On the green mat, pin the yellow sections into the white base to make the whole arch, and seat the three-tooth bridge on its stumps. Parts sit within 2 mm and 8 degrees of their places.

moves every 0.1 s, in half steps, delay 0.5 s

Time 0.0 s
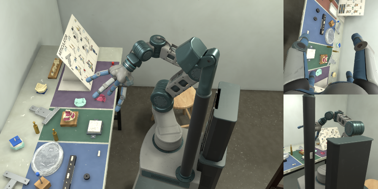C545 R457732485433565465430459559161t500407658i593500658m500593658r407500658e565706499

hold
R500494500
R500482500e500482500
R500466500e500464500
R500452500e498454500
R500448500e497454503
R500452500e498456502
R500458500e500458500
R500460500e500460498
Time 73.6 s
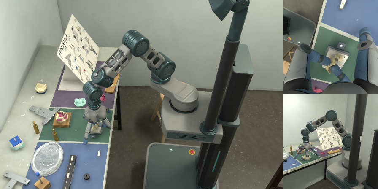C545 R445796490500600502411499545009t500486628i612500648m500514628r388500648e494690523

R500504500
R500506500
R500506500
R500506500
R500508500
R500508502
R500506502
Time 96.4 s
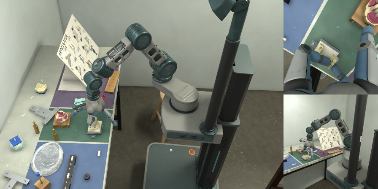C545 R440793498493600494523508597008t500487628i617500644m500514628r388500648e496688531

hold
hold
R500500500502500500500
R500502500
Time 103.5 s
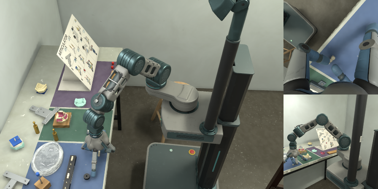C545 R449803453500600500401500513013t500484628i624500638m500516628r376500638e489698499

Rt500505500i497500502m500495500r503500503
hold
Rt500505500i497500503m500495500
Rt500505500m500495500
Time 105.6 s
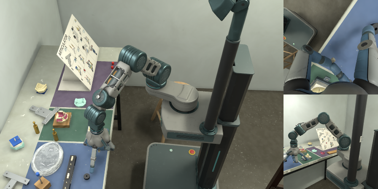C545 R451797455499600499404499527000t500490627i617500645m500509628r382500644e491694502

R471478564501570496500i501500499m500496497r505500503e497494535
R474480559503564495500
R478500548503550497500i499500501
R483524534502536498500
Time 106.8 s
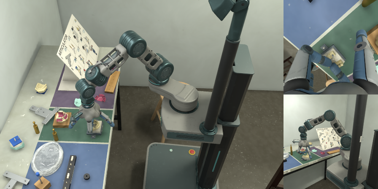C545 R438791486501600501496499600000t500490627i607500652m500509628r398500654e490691520

R500508500501500504500
hold
hold
hold
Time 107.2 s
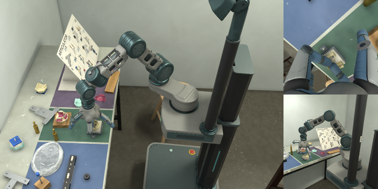C545 R438792487501600501495499600000t500490628i605500652m500509628r398500654e490691520

hold
hold
hold
R502504500
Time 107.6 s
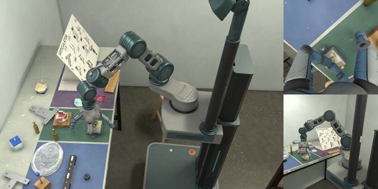C545 R438793487499600501495499600000t500490628i602500653m500509628r398500654e490691520

R502506500
R500506500
R498506500
R500506500
R500506500
R500504500
R500504500
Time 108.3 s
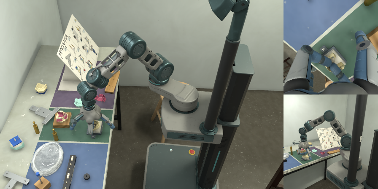C545 R439794486499600501495499600000t500490628i602500653m500509628r398500654e490691520

hold
hold
hold
hold
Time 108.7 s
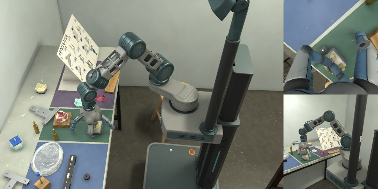C545 R438795487499600501495499600000t500490628i602500653m500509628r398500654e490691520

Rt500502498m500497498
hold
hold
hold
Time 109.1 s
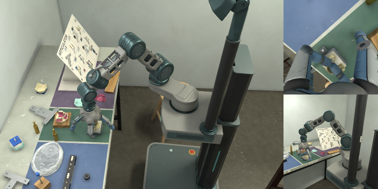C545 R438795487499600501495499600000t500490628i602500653m500509628r398500654e490691520

hold
hold
Rt500501499m500499499
Rt500499500m500501500
Rt500497500m500503500
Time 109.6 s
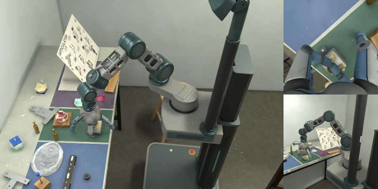C545 R438795487499600501495499600000t500490628i602500653m500509628r398500654e490691520

Rt500495500m500505500
Rt500495500i508500495m500506500r492500495
Ri513500492r486500491
Ri514500491r486500490
Ri511500492r487500490
R500486502i509500493r491500493
R500470502i507500494r494500495
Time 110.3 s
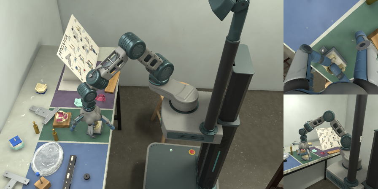C545 R438795486499600501495499600006t500487627i602500653m500512628r398500654e490691519

R504454509499490504500i505500496r497500497
R509446521498478511500
R518454537500460520500r499500499
R526474552504442528500i501500499
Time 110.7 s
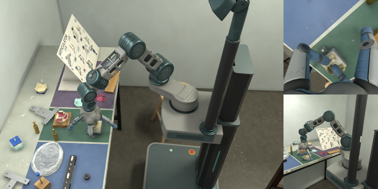C545 R438795486499600501495499600013t500484628i617500643m500516628r381500642e490691520

R527486558509436533500
R527490558512438534500
R524490554513442530500
R523492550516448525500
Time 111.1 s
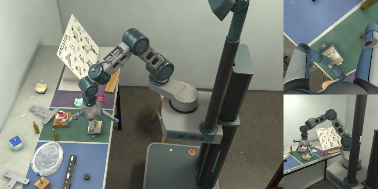C545 R439787489495600500488499599013t500484628i623500639m500516628r376500639e495687524

R520494545517454521500
R518494537516460517500
R511496524510474510500
R504500511
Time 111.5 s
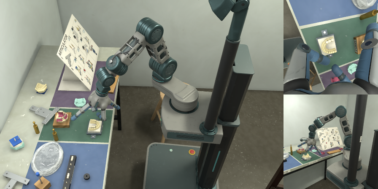C545 R445782501470595498444484581013t500484628i624500638m500516628r376500638e515679538

hold
hold
hold
Rt500499501i499500500m500501501
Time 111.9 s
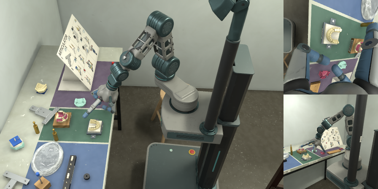C545 R449780510457590497425466557013t500484628i624500638m500516628r376500638e524677544

Rt500489514i494500505m500510514r506500504
Rt500466529i484500512m500536530r516500512
Rt500440528i476500516m500563529r525500516
Rt500440514i476500515m500560516r524500514
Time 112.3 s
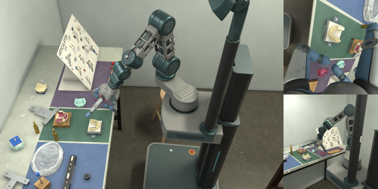C545 R449780511457590497424465555013t500484628i624500638m500516628r376500638e524677545

Rt500461501i483500509m500545501
Rt500481497
hold
Rm500504499
R501498504500498500500t500508500i491500501m500492500r510500501
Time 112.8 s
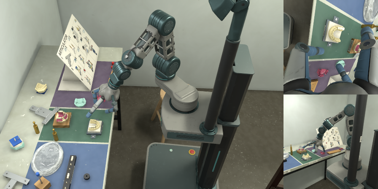C545 R449781511457590497424465555106t500436660i606500651m500561660r394500651e524677544

R502498518504492499500t500512500i487500500m500488500r513500500
R504498538507484496500t500511500i489500500m500489500r512500500
R506498558511478494500t500511499i490500499m500490499r511500499
R509498572515472493500t500511500i489500500m500490500r512500500
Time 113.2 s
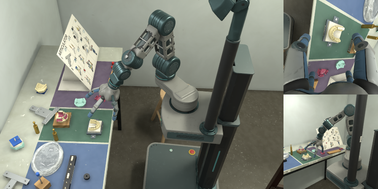C545 R449781511457590497424465555161t500408658i594500657m500592658r406500657e524677544

R509498580519468492500t500511500i489500500m500489500r512500500
R510496582521466491500t500512500i488500500m500489500r512500500
R510496584521466491500t500511500i489500500m500489500r512500500
R510496586523466493500t500504500i489500500m500489500r510500500
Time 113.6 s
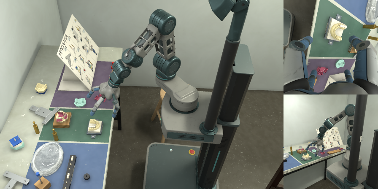C545 R449780515458591497420465549145t500418658i582500658m500582658r418500658e525677546

R511496588525464493500t500505500i496500500m500496500r505500500
R511498590525464491500i495500500m500496500r503500500
R512498592522462487500t500504500i494500500m500494500r506500500
R512500594519460484500t500501500i499500500m500499500r501500500
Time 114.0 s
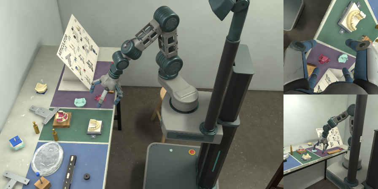C545 R452780531464593499410465525118t500433658i570500658m500570658r432500658e530676552

R511498598514458479500i499500500m500499500
R512498602506456472500i501500500
R509502598499456467500r499500500
R508510586493462469500e447524540
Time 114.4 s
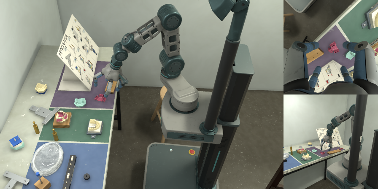C545 R455779550469595506405469495102t500441658i561500658m500561658r440500657e533676556

R505528560493474477500e451526537
R504542536495484485500
R501542514
R498532502
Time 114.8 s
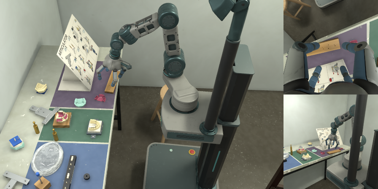C545 R458779571482598507408486463098t500442658i558500658m500559658r442500657e531677560

R500516500
hold
hold
hold
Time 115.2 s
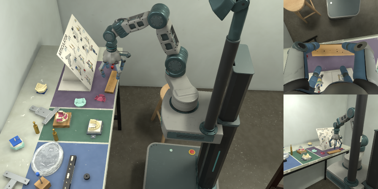C545 R460785585500600499417500444098t500442658i558500658m500559658r442500657e519683568

R500512500500498500500
R500526500
R500536500
R500538500
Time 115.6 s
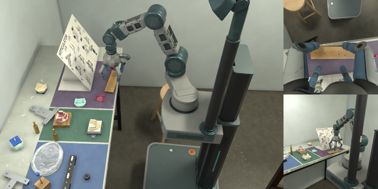C545 R460789585500600500417500444098t500442658i558500658m500559658r442500657e518684568

R500532500
R500524500
R500512498
hold
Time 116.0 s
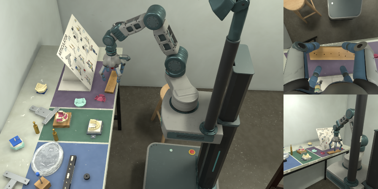C545 R460792585500600500418500443098t500442658i558500658m500559658r442500657e516685569

hold
hold
Rt500505500i495500500m500495500r505500500
hold
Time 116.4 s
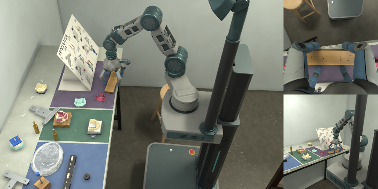C545 R460798585500600500418500443098t500442658i558500658m500559658r442500657e513687570

Rt500505500i495500500r505500500
Rt500505500i495500500m500495500r505500500
Rt500505500i495500500m500495500r505500500
Rt500505500i495500500m500495500r505500500
Rt500505500i495500500m500495500r505500500
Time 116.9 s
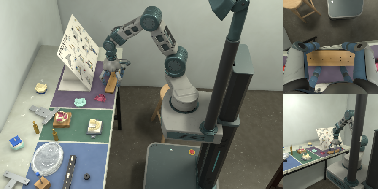C545 R460798585500600500418500443096t500443658i558500658m500558658r442500658e513687570

Rt500501500i494500500m500494500r505500500
Rt500499500i494500500m500494500r500500499
Rt500506498i493500498m500493498r507500498
Rt500516496i480500495m500480495r521500495
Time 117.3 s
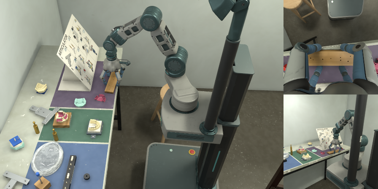C545 R460798585500600500418500443082t500450658i551500658m500552658r449500658e513687570

Rt500523493i468500489m500468489r533500490
Rt500523493i466500487m500465487r535500488
hold
Rm500466488
Ri468500488
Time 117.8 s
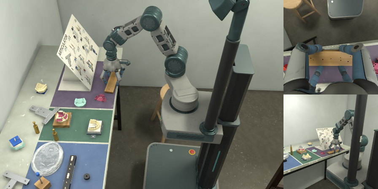C545 R460798585500600500418500443076t500453657i546500658m500548658r452500657e513687570

hold
R500498500
R500492500
R500484500
R498472500
R496466501
R496464501
